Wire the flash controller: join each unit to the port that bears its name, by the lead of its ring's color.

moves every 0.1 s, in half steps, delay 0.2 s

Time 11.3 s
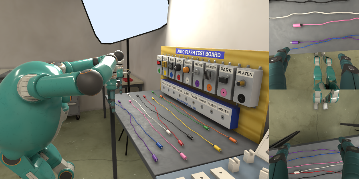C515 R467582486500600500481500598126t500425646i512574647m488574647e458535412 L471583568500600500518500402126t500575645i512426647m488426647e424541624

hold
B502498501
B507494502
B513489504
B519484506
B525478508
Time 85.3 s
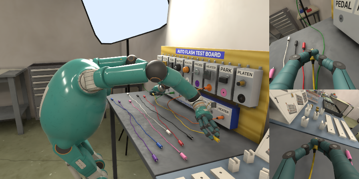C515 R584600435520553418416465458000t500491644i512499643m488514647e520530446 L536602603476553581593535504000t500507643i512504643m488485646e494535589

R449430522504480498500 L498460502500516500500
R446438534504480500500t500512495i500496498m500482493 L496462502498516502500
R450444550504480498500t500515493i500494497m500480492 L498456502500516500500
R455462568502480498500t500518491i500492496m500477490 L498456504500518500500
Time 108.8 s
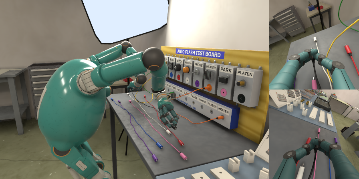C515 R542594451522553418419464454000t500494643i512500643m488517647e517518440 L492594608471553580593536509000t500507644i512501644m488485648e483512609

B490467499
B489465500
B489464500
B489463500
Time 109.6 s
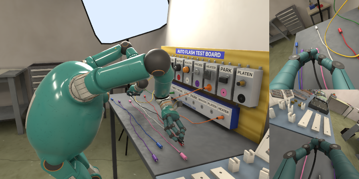C515 R543594420522553418419464454000t500494643i512500643m488517647e518518409 L493594576471553580593536509000t500507644i512501644m488485648e484512578

B491471500
B492474500
B493477500
B494481500
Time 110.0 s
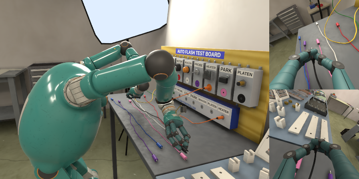C515 R543595405522553418419464454000t500494643i512500643m488517647e517518394 L493594561471553580593536509000t500507644i512501644m488485648e484512563

B496486500
B497490500
hold
hold
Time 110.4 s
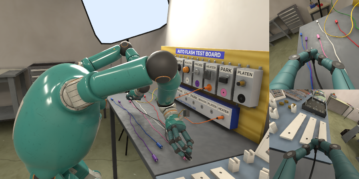C515 R543595395522554418419464454000t500494643i512500643m488517647e518518385 L493594552471553580593536509000t500507644i512501644m488485648e484512554

hold
hold
hold
hold
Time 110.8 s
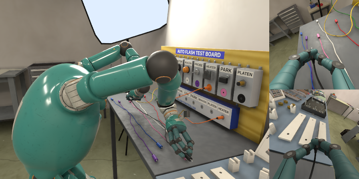C515 R543594395522553418419464454000t500494643i512500643m488517647e518518384 L493595551471553580593536509000t500507644i512501644m488485648e484512553

R502498502500498500500 L506498494500502500500
R504496506500494500500 L513494487500506498500
R509492511500488500500 L526488474498514498500
R511490515500484500500 L537482461498520498500
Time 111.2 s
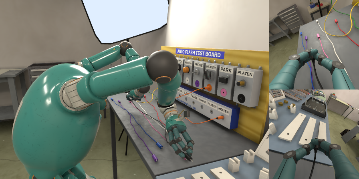C515 R543594395523553418419464454000t500494643i512500643m488517647e518518384 L494594551472553580593536508000t500507644i512501644m488485648e484512552

R516486521500478500500 L550478448498526496500e501472438
R520482525500472500500 L562474439496530494500e499468428
R522480524500468500500 L567470433495534492500
R522482524500468500500 L567470431496536494500
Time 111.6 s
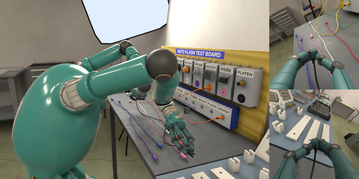C515 R546592398532553422425464445000t500494643i512500643m488517647e517516385 L502591543484555582594535494000t500507644i512501644m488485648e485509544

R524480526500470500500 L567470433496536494500
R524480526500470500500 L567470433496536494500
R522480526500468498500 L567470433495538492500
R522480526500468498500 L567470433495538492500
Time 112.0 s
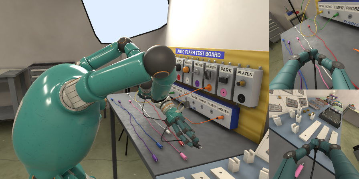C515 R551588404550553431440464429000t500494643i512500643m488517647e515514383 L517584528508558581590530469000t500507644i512501644m488485648e484505533

R524480526500468500500e482484479 L569470433496538494500t500484491i500509495m500518493
R524480526502468500500e480486479 L569472433496538494500t500487493i500507496m500516494
R522480524500468500500e480494473 L569472435495538492500t500484491i500509495m500518493
R524482524500468500500e482508469 L569470433495538492500t500482489i500511493m500521491
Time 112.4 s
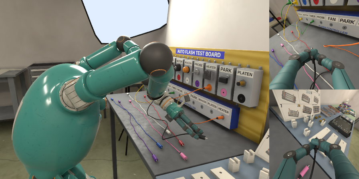C515 R557583410565553445459464416000t500494643i512500643m488517647e512511380 L533578512533560573579525444000t500507644i512501644m488485648e484504526

R526480526500468500500e481514463 L569470435496538494500t500479487i500513492m500524490
R526478528500470500500e482510467 L569470435496536494500t500477485i500515491m500526488
R528476532500470500500e482504473 L567472435495536492500t500475483i500517489m500529486
R535474536502468500500e480500477 L570472437495536492500t500474482i500518489m500530485
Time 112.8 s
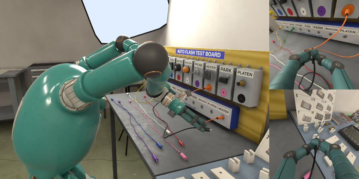C515 R562579417576553462480464409000t500494643i512500643m488517647e508512373 L549571497555560559561519423000t500506643i512502644m488485648e483503521

R539468541502468500500 L572476441495536492500
R541466545500468500500 L574488448496536494500t500475483
R546464547500468498500 L575504462496534494500
R548464549500470500500 L572522475496530494500
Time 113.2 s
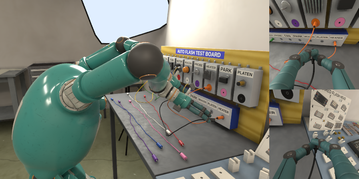C515 R570573425583553481502464407000t500494643i512500643m488517647e505512369 L565566483571558540540514409000t500504642i512504643m488485648e484506518

R548464549500470500500 L563548487498522496500
R548464549502468500500e501492508 L552568498498516496500
R552472546502472500500t500514492i500493497m500484494e505486516 L539580509498510498500
R555478542500478498500t500517491i500491496m500481493 L528580520
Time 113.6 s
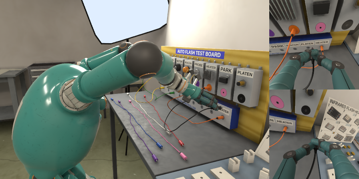C515 R580565436585553501523464410000t500494643i512500643m488517647e504511369 L580570476579557522520511403000t500504642i512504643m488485648e488514518

R559490536500484498500t500512494i500495498m500486495 L520574529t500478486i500515491m500529486
R558500530500488500500t500510495i500496498 L519560535t500483491i500511494m500525489
R554504524t500511494i500495497m500484494 L519542539t500488495i500507497m500520492
R547508517m500485495 L519528537t500491496i500504498m500517493
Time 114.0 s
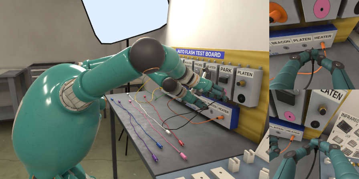C515 R592560446584552515538464415000t500494643i512499643m488517647e507509374 L587587479581556518515510402000t500504642i512503643m488485648e492526519

R535508511t500510495i500496498 L516516531i500505497
R523506506 L512512521500502500500t500488494
R512502503 L509504513
R506500502 L505502508
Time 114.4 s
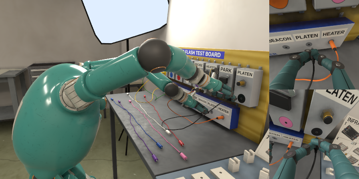C515 R602562450583553518541464416000t500494643i512500643m488517647e512510381 L591594487581556518515510402000t500506644i512502644m488485648e494531523

L502500504
R502500500
hold
hold
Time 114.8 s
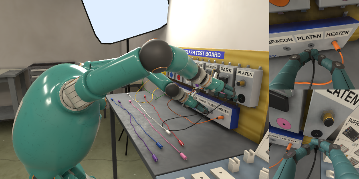C515 R604562451583553518541464416000t500494643i512500644m488517647e513510382 L592594489581556518515510402000t500506644i512502644m488485648e494531524

hold
hold
hold
R498498500 L500498500
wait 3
R502500502 L502502502500498500500
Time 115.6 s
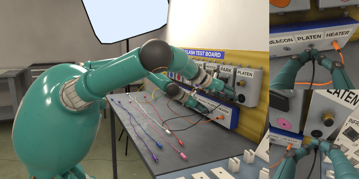C515 R604562451583553518541464416000t500494643i512500644m488517647e513510382 L592594489581556518515510402000t500506644i512502644m488485648e494531524

R506500504500502502500 L504504504500496500500
R506502506 L504504504500496502500
R506502504500502502500 L506502504500496502500
R506500504e503494512 L506500502
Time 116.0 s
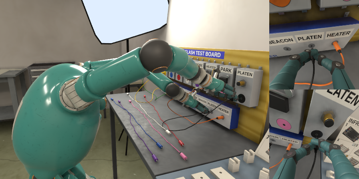C515 R605562451583553517540464416000t500494643i512500644m488517647e513510383 L593595489581556519516510402000t500506644i512502644m488485648e494532524

R508500503e503494512 L506500502
R508500501 L506500502
R508502501 L508500503
R510502503 L510500503
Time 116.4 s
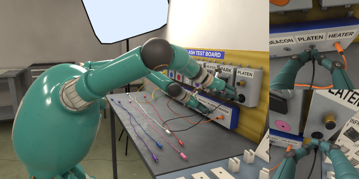C515 R606562452583554517540465415000t500494643i512500644m488517647e514509385 L594595490580557520518510402000t500506644i512502644m488485648e494533523

R510500503 L512500505498498500500
R510500503 L513500507t500487493i500507496m500518492
R512500503t500514493i500493497m500482494 L513500509t500484491i500510494m500521491
R514502505t500516491i500490495m500480492 L515502511t500481489i500512493m500523490
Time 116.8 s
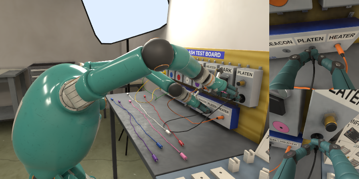C515 R608562452583554516540465415000t500494643i512500644m488517647e515509387 L596595490579557520518509402000t500506644i512502644m488485648e494535522

R514502505t500519489i500488494m500478491 L517502513502500498500t500479487i500514492m500526488
R519502507t500522486i500486492m500475489 L523502514t500476485i500516490m500528486
R525504508t500524484i500485491m500473488 L527502516t500474483i500517489m500530485
R525506508t500525483i500484490m500472487 L527504516i500517489
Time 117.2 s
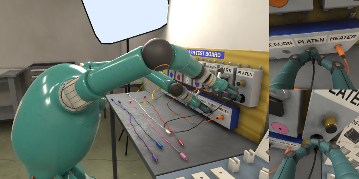C515 R609562452583554516540465415000t500495643i512499643m488517647e515509388 L597595491579557520518509402000t500505643i512503644m488485648e494536521

R521504507 L523504516
Rt500524485
hold
L521506514
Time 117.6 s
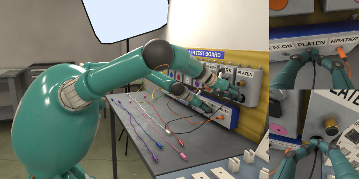C515 R610562453582554516540465415000t500496642i512497643m488517647e516510389 L598594492579557520518509402000t500504642i512504643m488487647e494538520

hold
Rt500518489i500489493m500478491 L519506515t500481488i500512492m500522490
R510502503t500506497i500496498m500492498 L511504507t500493497i500504498m500508498
R502500502500500500500t500499500i500501500m500501500 L502500502500500500500t500501500i500499500m500499500
R500500502t500498500i500502500m500502500 L500500500t500502500i500498500m500498500
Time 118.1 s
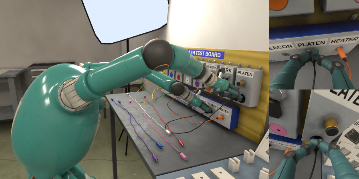C515 R610562453582554516539465415000t500496642i512497643m488517647e516510389 L598594492579557520518509402000t500505643i512504643m488487647e494538521

Rt500497500i500503500m500503500 Lt500503500i500498500m500497500
R498500500t500496500i500504500m500503500 L498500496t500504500i500497500m500496500
R494498498t500492502i500514502m500504499 L492498495t500510502i500484502m500492500
R488496497t500491503i500516503 L483494489t500510502i500483502m500495499
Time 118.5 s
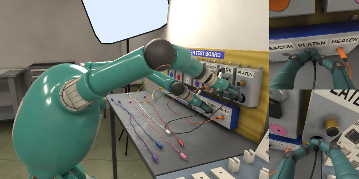C515 R610562453582554516539465415000t500493642i512500643m488520648e516510388 L598594492579557520518509402000t500507643i512501644m488485647e494536522

R482494495t500492503i500514503m500500499 L477490484t500509502i500484502m500498499
R475494492t500494502m500497500 L470484474m500502500
R471492490i500504501m500495500 L467476464t500503501
R467486488e480488477 L469466460i500498501
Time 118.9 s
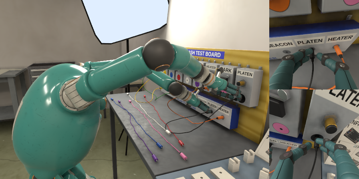C515 R608562452582554516540465415017t500484645i512514645m488523647e515509386 L595593489580557520518509402017t500516644i512486645m488480646e494533522

R465482489 L475456460
R463476489i500501500 L479442465
R461468487 L484426473
R457464487 L487412483
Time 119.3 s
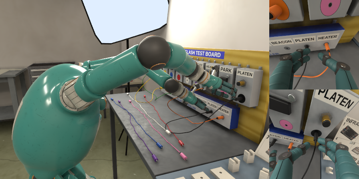C515 R601559450583554516539465415020t500481646i512518646m488519647e511507381 L589586481580557520518509402021t500519645i512482646m488482647e492527520

R455462485e475502464 L487404489
R453460485e475506462 L483402493
R453462483e473502466 L477404494
R451468486e474504468 L463416489
